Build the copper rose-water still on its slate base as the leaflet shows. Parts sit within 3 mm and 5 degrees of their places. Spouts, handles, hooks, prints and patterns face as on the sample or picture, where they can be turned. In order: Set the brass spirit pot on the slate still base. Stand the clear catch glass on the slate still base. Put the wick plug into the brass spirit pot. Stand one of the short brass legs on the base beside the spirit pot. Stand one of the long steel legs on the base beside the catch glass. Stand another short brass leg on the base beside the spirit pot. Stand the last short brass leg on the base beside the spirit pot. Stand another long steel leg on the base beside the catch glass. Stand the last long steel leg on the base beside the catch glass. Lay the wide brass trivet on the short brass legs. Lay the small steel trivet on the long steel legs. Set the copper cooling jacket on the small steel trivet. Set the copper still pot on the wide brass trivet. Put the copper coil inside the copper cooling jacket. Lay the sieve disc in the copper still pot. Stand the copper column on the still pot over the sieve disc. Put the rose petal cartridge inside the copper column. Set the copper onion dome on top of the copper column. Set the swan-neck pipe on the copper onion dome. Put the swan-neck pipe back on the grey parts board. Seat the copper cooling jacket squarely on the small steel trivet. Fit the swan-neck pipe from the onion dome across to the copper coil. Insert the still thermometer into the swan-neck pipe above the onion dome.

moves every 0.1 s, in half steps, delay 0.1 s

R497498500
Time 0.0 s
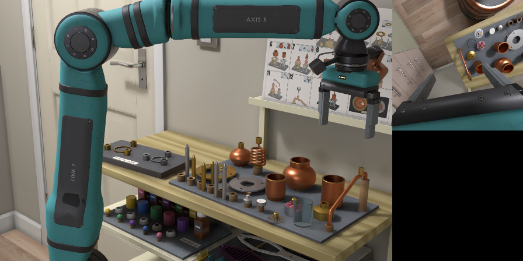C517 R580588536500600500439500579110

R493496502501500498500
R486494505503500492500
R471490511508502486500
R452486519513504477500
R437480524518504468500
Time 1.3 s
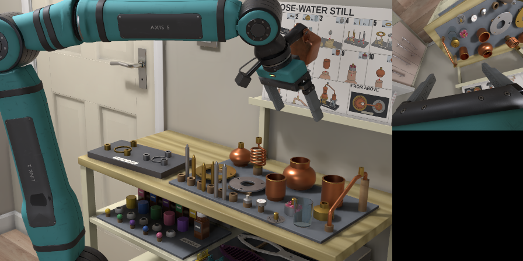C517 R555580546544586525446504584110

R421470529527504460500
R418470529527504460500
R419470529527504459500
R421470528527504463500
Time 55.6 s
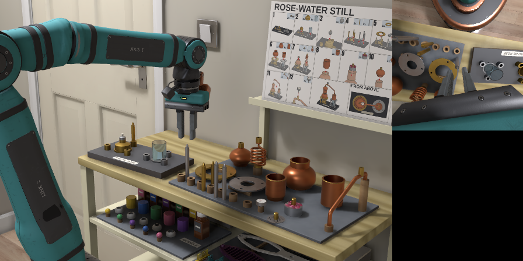C517 R494619616500600501406500535021

hold
R497498499
hold
hold
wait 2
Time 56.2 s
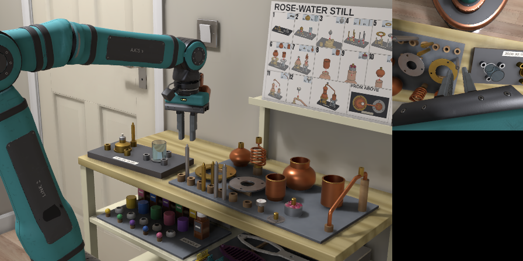C517 R494619616500600500406500535021

hold
R498498501
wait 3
R497506497
R499516496498500501500
R499530498
R499540498
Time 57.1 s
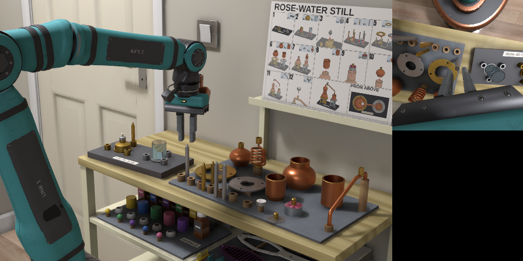C517 R494621616500600500406500535021

R497544499
R497542499
R497534499
R499524498
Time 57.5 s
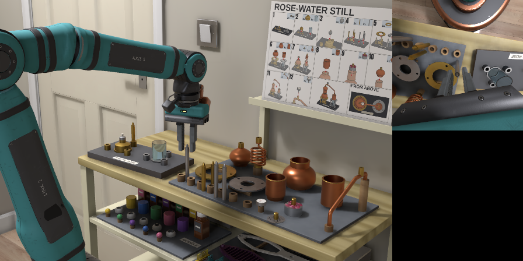C517 R494628616500600499406500535021

R499512498
hold
hold
R500498500500500500478
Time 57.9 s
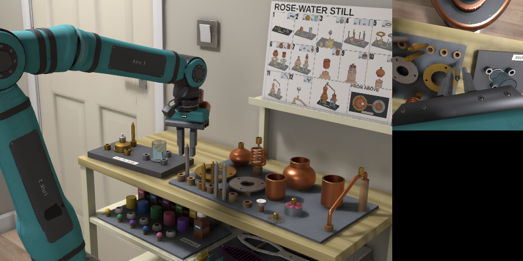C517 R494631616500600500406500535021

hold
hold
R497498499
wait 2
R497488499
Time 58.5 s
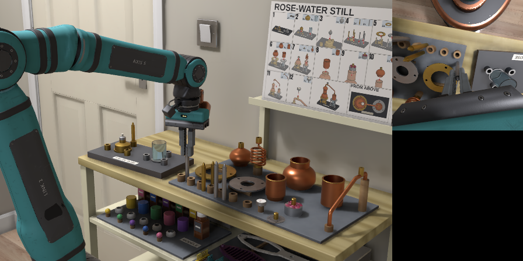C517 R494631616500600499406500535009

R497476503
R491458521
R482446543
R468440574
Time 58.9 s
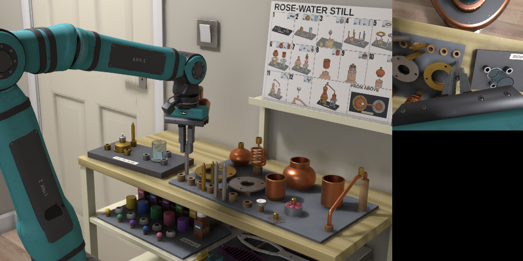C517 R494628617500600499406500535009

R456444595
R449454611502500499500
R446466614
R450482606
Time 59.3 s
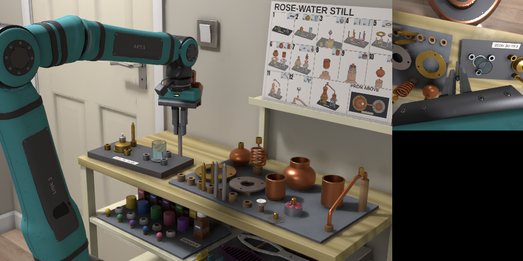C517 R489619629500600499406500535009

R454496589
R466512564
R478522538
R489524517
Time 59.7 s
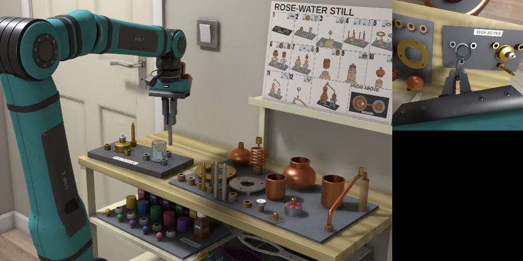C517 R480617647501600500406501535009

R494518507
R498510501
hold
R499500498
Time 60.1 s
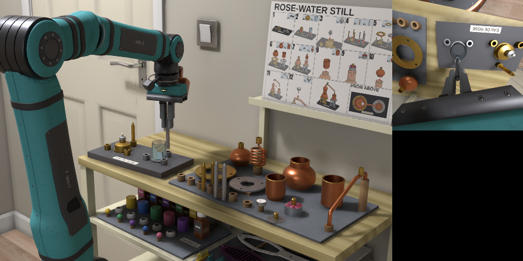C517 R479621650500600500406500535009

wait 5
R499500498
R499504496
R499508496498500501500
R499510496
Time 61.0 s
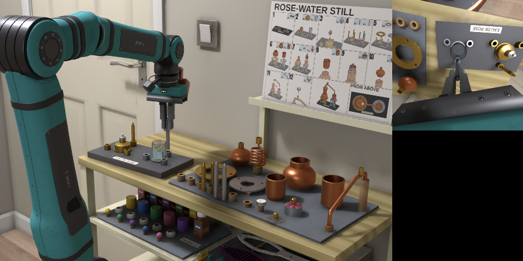C517 R479622650500600500406500535009

R499510498
R499510498
R499510498
R499512498
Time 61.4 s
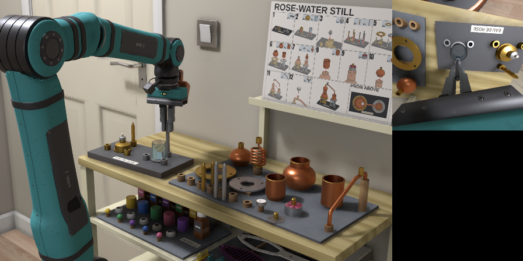C517 R479623649500600499406500535009

R499512498
R499512498
R499510498
R499510498
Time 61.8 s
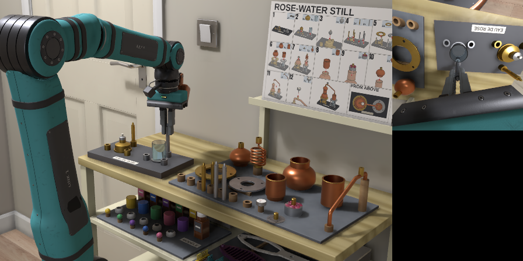C517 R479626649500600499406500535009

hold
R499504498
hold
hold
R499502498500500500512
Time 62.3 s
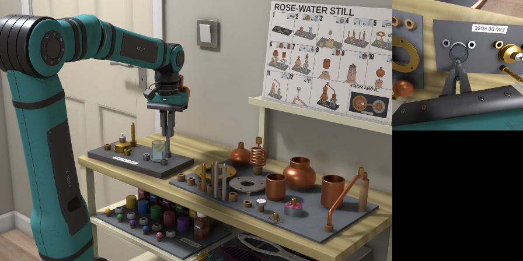C517 R479627649500600499406500535009

hold
hold
hold
hold
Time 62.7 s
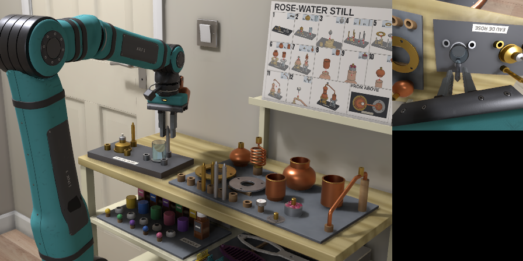C517 R479628649500600499406500535021

hold
hold
hold
hold
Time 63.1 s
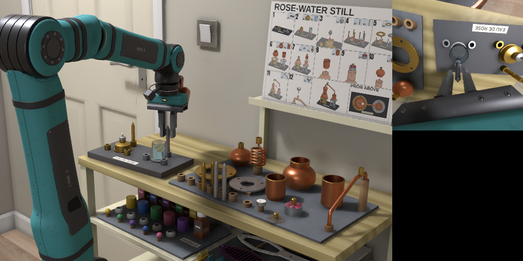C517 R479628649500600499406500535021

hold
R497486499
R497472499
R499456498
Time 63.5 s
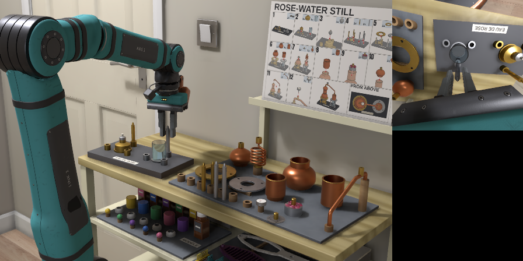C517 R479627649500600499406500535021

R500448496
R503448490
R507452478500504500500
R519464453500512500500
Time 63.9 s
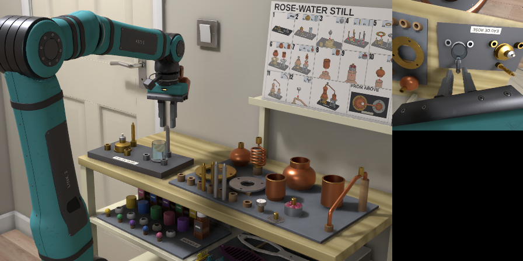C517 R480619649500600499406500535021

R533472428500522500500
R540482411500532500500
R541488408500540500500
R540494409500544500500
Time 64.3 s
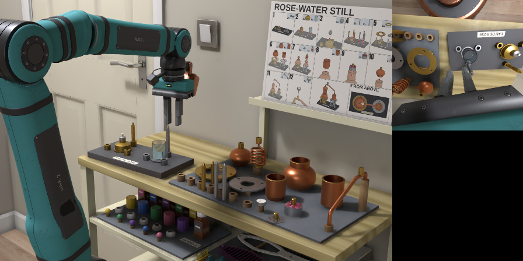C517 R484615639499600500410500544021

R538498409499546498500
R539500410499548498500
R540502410499548498500
R540504409499548498500
